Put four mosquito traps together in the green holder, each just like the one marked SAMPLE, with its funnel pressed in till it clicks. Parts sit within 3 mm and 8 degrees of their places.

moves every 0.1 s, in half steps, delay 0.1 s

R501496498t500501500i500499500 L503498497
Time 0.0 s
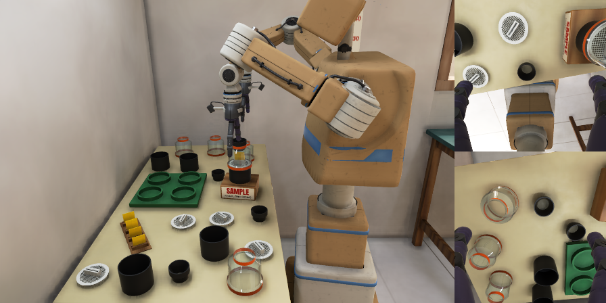C522 R515602618500600500479500402126t500426646i500574647e567514619 L501599513500600500521500598126t500575646i500426647e509517460

R504488501499494502500t500512500i500488500
R510474505500488506500
R519456513497478511500t500511499i500489499
R527442521496466516500t500502501i500495501
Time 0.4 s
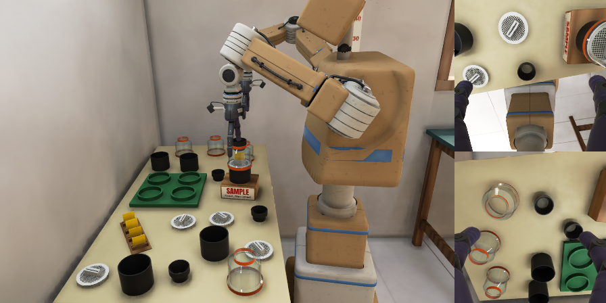C522 R517597619495600498488498401107t500438646i500562647e573513620 L501599513500600500521500598126t500575646i500426647e509517460

R534438523496458522500t500514502i500477502e582490515
R539440519496452526500t500499500i500499500e595500515
R540450515497450530500t500499499i500503499e594512513
R534464508499450530500t500494498i500511498e583526512
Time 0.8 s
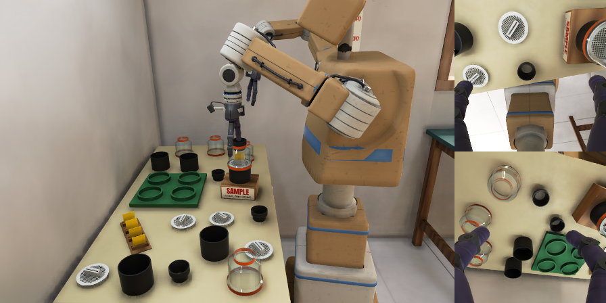C522 R524586624477597490523496403097t500441647i500554648e594514624 L501599513500600500521500598126t500575646i500426647e509517460

R525476501501450529500e571534512
R519488494501450531500e560546513
R510498484501450531500
R500504479504450532500
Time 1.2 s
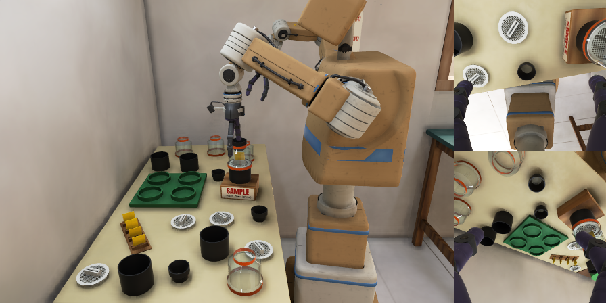C522 R527583623461589478557505418104t500439646i500560647e609524628 L501599513500600500521500598126t500575646i500426647e509517460

R490506474505450532500
R481508466507450531500
R475508459509452531500
R470508457512450532500
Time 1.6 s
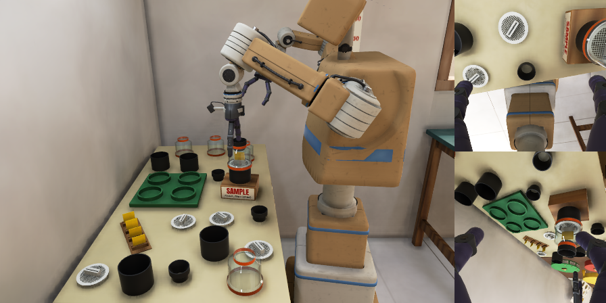C522 R523585616451580466580525445104t500439646i500560647e611534630 L501599513500600500521500598126t500575646i500426647e509517460

R465508454514450531500
R462506451516452531500e467548514
R460502452519454528500
R458500450523454527500e423592515
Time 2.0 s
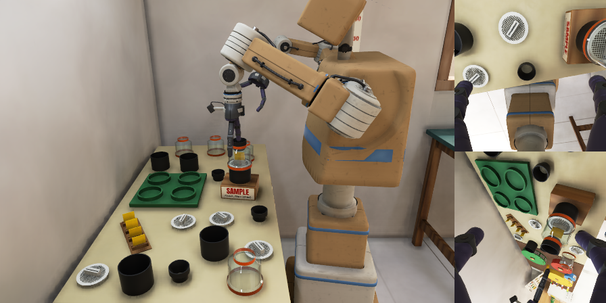C522 R514587606449574456585549481104t500439646i500560647e604545633 L501599513500600500521500598126t500575646i500426647e509517460

R458502450525454526500e421568507
R458498450528454525500e427532501
R461496455532454522500e432508498
R466494462536458521500e438496496
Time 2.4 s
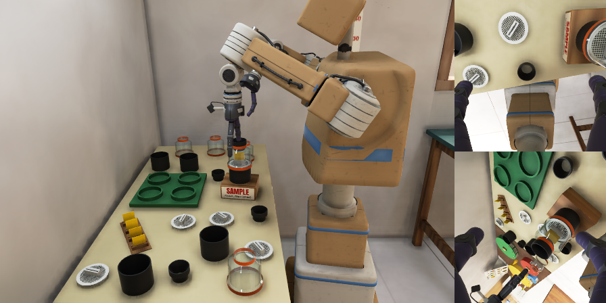C522 R505587596451574453574563522104t500439646i500560647e588554633 L501599513500600500521500598126t500575646i500426647e509517460

R465494469537460520500e442486495
R468494476539462519500e446478495
R469492488543462518500e452472492
R472490498546466515500e457462490
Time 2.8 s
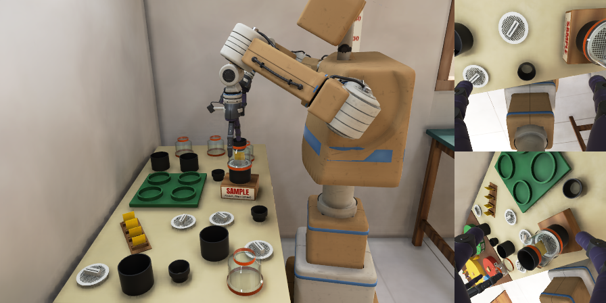C522 R497587592453580462553560561104t500439646i500560647e577550632 L501599513500600500521500598126t500575646i500426647e509517460

R476488509548470513500e462456486
R477484522552472511500e467454487
R481478533553474511500e474446485
R484472545555478508500e488440487
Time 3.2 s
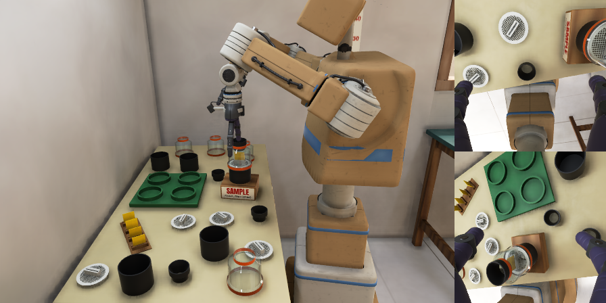C522 R492584597452586483531535588104t500439646i500560647e570539629 L501599513500600500521500598126t500575646i500426647e509517460

R489468552550484506500e492444486
R494468550543488504500e496452487
R498474540534492502500e499464490
R500480527524496503500e500476492
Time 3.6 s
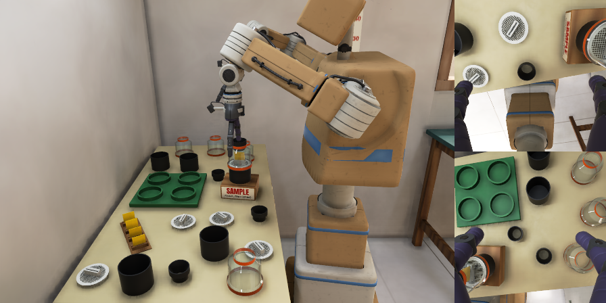C522 R490579608450587504521508597104t500439646i500560647e570531627 L501599513500600500521500598126t500575646i500426647e509517460

R500488515513498502500e499490496
Re497496497
R501496498
hold
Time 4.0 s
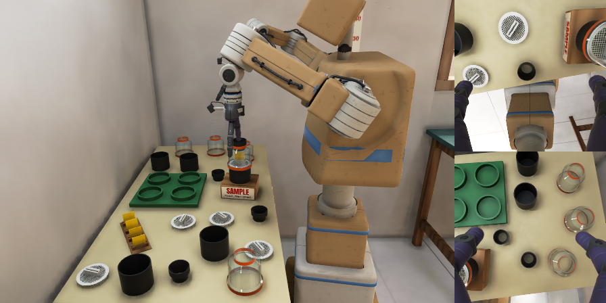C522 R489578611449585510519500598104t500439646i500560647e571527626 L501599513500600500521500598126t500575646i500426647e509517460

hold
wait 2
R504494493
hold
hold
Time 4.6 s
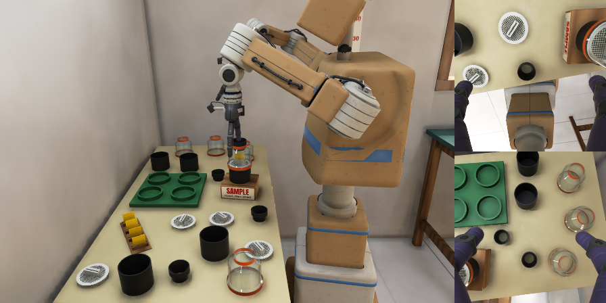C522 R489577611449585510520500598104t500439646i500560647e571527626 L501599513500600500521500598126t500575646i500426647e509517460

hold
B502498503
B508489512
L499498498 B516476526
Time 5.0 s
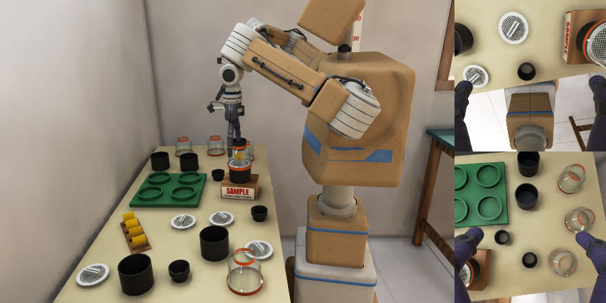C522 R487577610449585509518500598104t500439646i500560647e567527628 L500599513500600500520500598126t500575646i500426647e509517461

B524466538
B527463542
B526464540
B520472530
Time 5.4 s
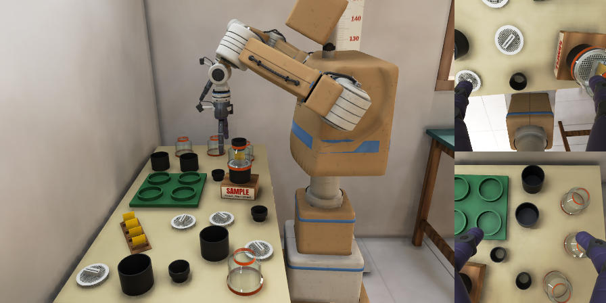C522 R465578617448586503507501600104t500439646i500560647e544527642 L489600521501600500508500600126t500575646i500426647e505517469

B511485517
hold
hold
hold
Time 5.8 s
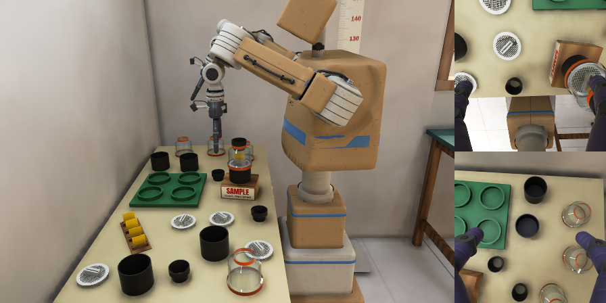C522 R460576616448585502503500600104t500439646i500560647e537526645 L487599521500600500505500600126t500575646i500426647e504517470

hold
hold
hold
hold
